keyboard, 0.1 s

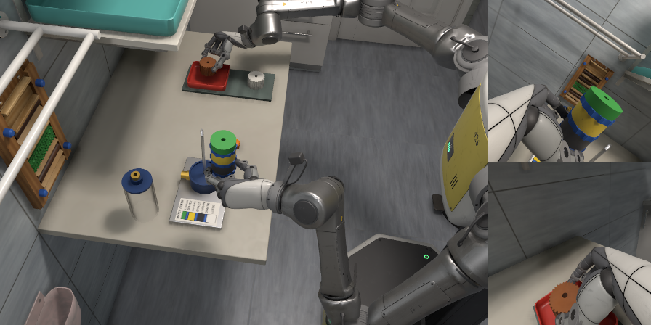R -89 954 1170, -59 71 -38, -53 2 85, 32, tips 13 15 134, 16 78 135, 7 48 68, -11 47 60. L -23 781 601, -36 38 85, 92 -2 40, 33, tips 13 -16 134, 17 -81 135, 7 -49 68, -11 -47 60. Camera 1033, 2 79 62, 100 -3 0

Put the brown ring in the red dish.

R> a1 f10 x15 L> x15
